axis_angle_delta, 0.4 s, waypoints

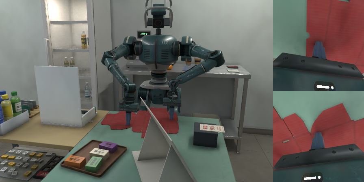R 573 -88 16, 16 -1 -99, 0 -100 1, 0. L 433 151 17, 23 0 -97, -1 -100 0, 0. Base. Camera 1801 267 559, -94 -23 -26, -24 97 -1

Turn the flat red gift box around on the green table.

right position: 0.4 0.3 -0.4; rotation: -0.16 -0.81 0.57 0.5
left position: -1.6 -0.2 -1.6; rotation: 0.01 1.00 -0.05 2.3; gripper: 0.0
base: 0.0 0.0 0.0
